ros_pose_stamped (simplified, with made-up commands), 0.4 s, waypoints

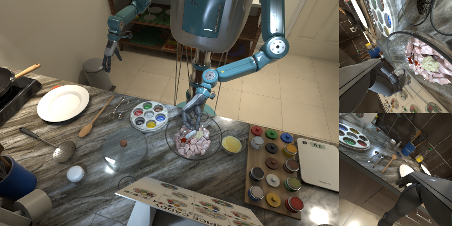R 382 -405 103, 0 0 -100, 100 0 0, 96, tips 15 -12 123, 21 106 124, 4 106 125. L 599 191 132, 75 55 -37, -49 83 25, 0, tips 13 -37 125, 24 -48 125, 6 -53 126. Base. Camera 1050 316 796, -55 -30 -78, -47 88 -1
right_pose: {position: {x: 0.3824, y: -0.4050, z: 0.1029}, orientation: {x: 0.707, y: 0.707, z: -0.001, w: 0.000}}
right_gripper: {position: 0.0960}
right_thumb: {thumb_x: 0.0150, thumb_y: -0.0120, thumb_z: 0.1231}
right_index: {index_x: 0.0212, index_y: 0.1056, index_z: 0.1243}
right_middle: {middle_x: 0.0040, middle_y: 0.1063, middle_z: 0.1253}
left_pose: {position: {x: 0.5986, y: 0.1911, z: 0.1323}, orientation: {x: -0.150, y: 0.813, z: 0.247, w: 0.505}}
left_gripper: {position: 0.0000}
left_thumb: {thumb_x: 0.0134, thumb_y: -0.0375, thumb_z: 0.1249}
left_index: {index_x: 0.0240, index_y: -0.0480, index_z: 0.1250}
left_middle: {middle_x: 0.0063, middle_y: -0.0529, middle_z: 0.1259}
base: {forward: 0.0000, left: 0.0000, turn_left: 0.000}

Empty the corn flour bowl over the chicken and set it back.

right_pose: {position: {x: 0.3822, y: -0.4050, z: 0.1028}, orientation: {x: 0.707, y: 0.707, z: -0.001, w: 0.000}}
left_pose: {position: {x: 0.5987, y: 0.1928, z: 0.1351}, orientation: {x: -0.039, y: 0.757, z: 0.321, w: 0.568}}
left_gripper: {position: 0.0003}
left_thumb: {thumb_x: 0.0203, thumb_y: -0.0762, thumb_z: 0.1051}
left_index: {index_x: 0.0179, index_y: -0.0316, index_z: 0.1171}
left_middle: {middle_x: 0.0047, middle_y: -0.0351, middle_z: 0.1156}
base: {forward: -0.0001, left: 0.0001, turn_left: 0.000}
